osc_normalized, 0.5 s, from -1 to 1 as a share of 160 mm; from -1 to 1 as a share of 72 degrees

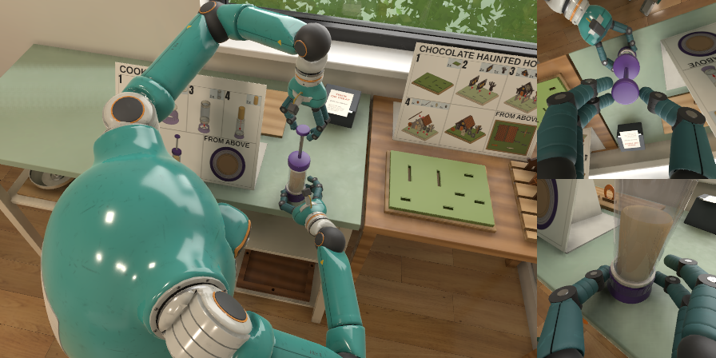R 402 128 26, 12 94 -33, 98 -7 16, 57, tips 0 -28 147, 12 54 146, -12 40 147. L 412 137 256, 1 -1 -100, -54 84 -1, 31, tips 0 25 145, 12 -25 146, -12 -23 146. Base. Camera 6 -465 954, 29 55 -78, 90 -44 3

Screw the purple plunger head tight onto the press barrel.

[0.000, 0.000, 0.000, 0.000, 0.000, 0.000, 0.33, 0.000, 0.000, 0.000, 0.000, 0.000, 0.000, 0.000, 0.000, 0.000, 0.002, 0.000, 0.022, -0.003, 0.003, 0.555, 0.40, 0.000, 0.020, 0.000, 0.000, 0.000, 0.000, 0.000, -0.006, 0.000, 0.000, 0.000, 0.000]
